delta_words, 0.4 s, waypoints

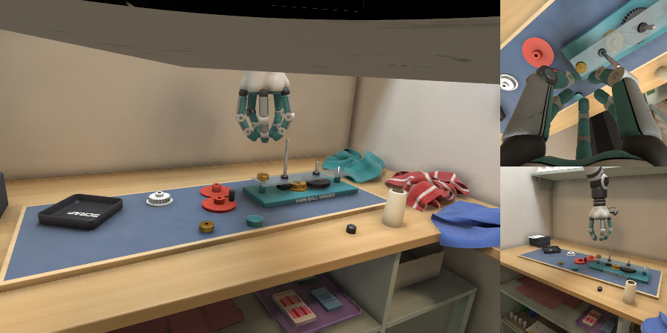R 39 119 693, 8 100 4, 52 -1 -85, 34, tips 0 -25 146, 24 -8 147, 15 20 147, -15 21 147, -24 -8 147. Camera 289, 1 27 96, 100 -5 0

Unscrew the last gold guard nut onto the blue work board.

R right 1 down 94 tipaway 0 open 1t500499500i500500500m500500500r500500500l500500500
